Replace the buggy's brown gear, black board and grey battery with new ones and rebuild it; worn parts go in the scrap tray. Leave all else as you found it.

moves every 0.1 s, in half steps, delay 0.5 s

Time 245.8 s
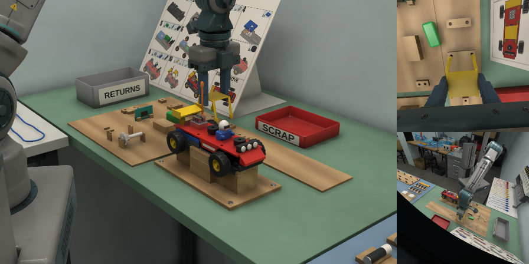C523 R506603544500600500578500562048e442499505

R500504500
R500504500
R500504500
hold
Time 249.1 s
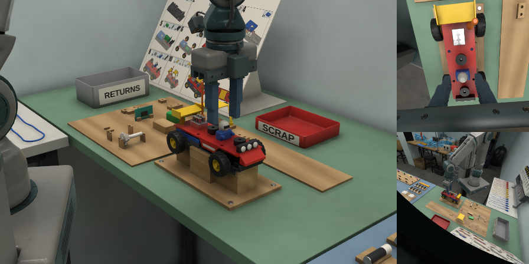C523 R509588480500600500578500562040e437480470

R500536500
R500528498500498500500
R500516500
R500504500502500500460
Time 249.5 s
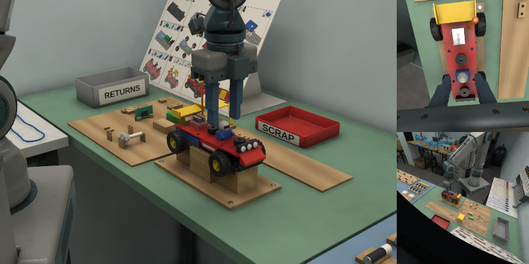C523 R509590479500600500578500562040e438480471

hold
R500500500500500500500
hold
R500500500500498500500
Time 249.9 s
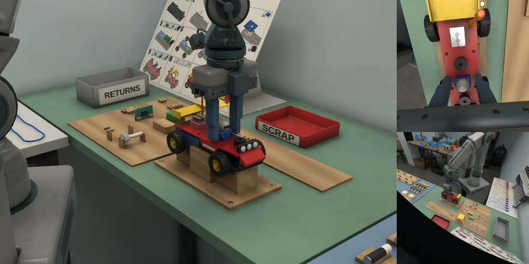C523 R510596479500600500578500563040e441482474

R500500500500496500500
R500498500500494500500
R500494500
R500492500
hold
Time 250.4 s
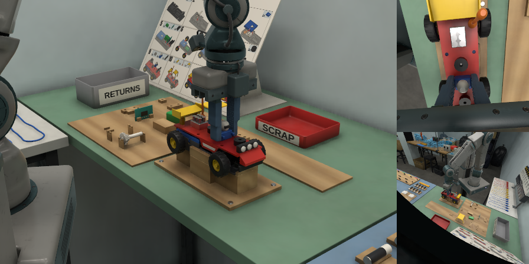C523 R509597479500600500578500563027e442482474

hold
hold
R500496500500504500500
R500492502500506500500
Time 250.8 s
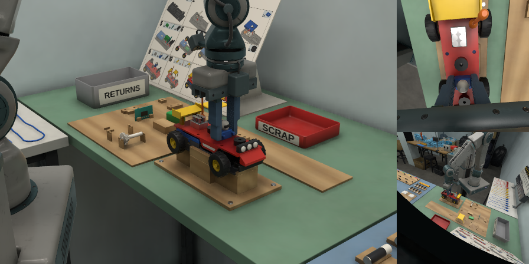C523 R509596479500600500576500564027e441482473

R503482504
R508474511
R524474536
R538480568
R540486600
